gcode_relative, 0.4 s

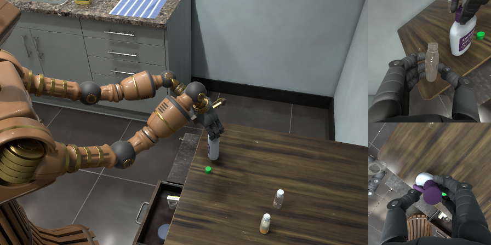R 759 -172 900, 32 -4 -95, 1 -100 5, 29, tips 0 -21 145, 23 16 145, 0 26 147, -23 16 145. L 820 -42 872, 42 -78 -46, -87 -20 -45, 19, tips 0 23 144, 23 -14 146, 0 -14 146, -23 -12 147. Camera 131 -1067 1931, 36 65 -67, 87 -49 -1

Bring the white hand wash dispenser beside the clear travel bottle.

T1 G91 G1 X0.2 Y12.4 Z-16.5 A-0.5 B0.1 C0.8 S14.5
T1 M100 (thumb) 0.0 2.5 -0.3
T1 M100 (index) 0.0 -1.5 -0.6
T1 M100 (middle) 0.0 -2.6 -1.1
T2 G91 G1 X-0.4 Y-1.2 Z0.3 A0.0 B0.0 C0.0 S4.5
